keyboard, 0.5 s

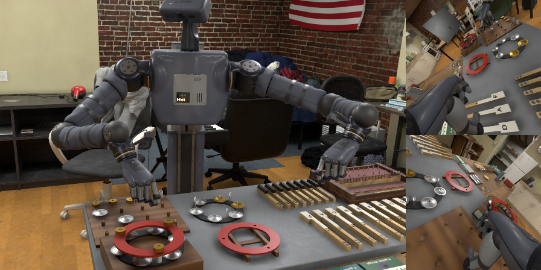R -152 520 1103, 4 100 1, 68 -1 -73, 31, tips 16 15 107, 16 78 107, 6 44 74, -10 40 66, -22 39 59. L 383 453 1135, 0 100 0, 82 0 57, 31, tips 16 -15 107, 16 -79 108, 6 -44 74, -9 -40 66, -21 -39 59. Base. Camera 584, 1 27 96, 100 -3 0

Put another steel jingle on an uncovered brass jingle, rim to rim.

R> a50 f14 s10 e6 l1 L> x1
